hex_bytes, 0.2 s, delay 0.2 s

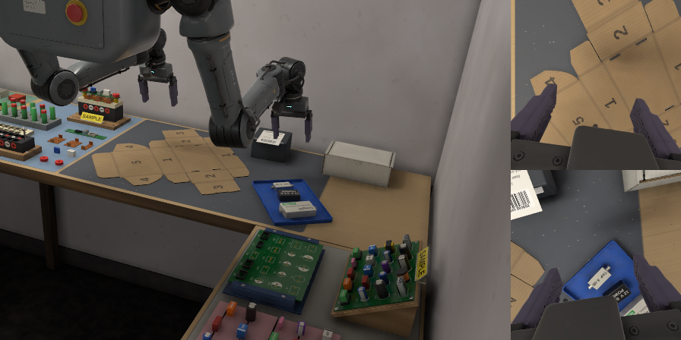R 164 582 1521, 15 98 11, 94 -10 -32, 90. L -266 558 1684, 10 99 14, 95 -5 -32, 94. Base. Camera 736, 4 42 91, 100 -9 0

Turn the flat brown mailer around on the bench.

74767D7F27AD95A89DB2583B6AF8DF7C199588E8B2800800800
